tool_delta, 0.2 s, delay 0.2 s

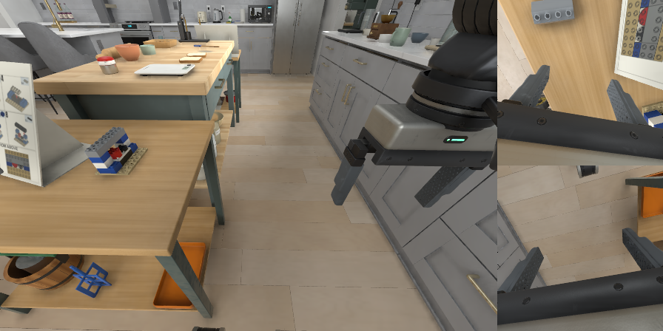R 186 193 161, 0 100 0, -100 0 3, 110. L -585 262 257, -10 99 7, 51 -1 86, 80. Base. Camera 354, 0 65 76, 100 0 0

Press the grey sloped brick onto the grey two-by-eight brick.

R500500500 L566448531503487464500 B500500500
